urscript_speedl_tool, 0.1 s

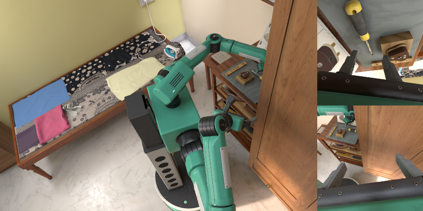R 135 842 535, 57 62 54, 77 -17 -61, 110. L 407 1275 1132, -13 89 44, -99 -10 -10, 55. Base. Camera 1391, -18 78 59, 97 23 0

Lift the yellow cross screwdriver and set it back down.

speedl(in_tool([0.000, 0.000, 0.000, 0.00, 0.00, 0.00]), a=5) # right
rq_move(0) # right
speedl(in_tool([0.061, -0.065, 0.048, -0.29, -0.12, -1.10]), a=5) # left
rq_move(123) # left
set_base([0.000, 0.000, 0.00])
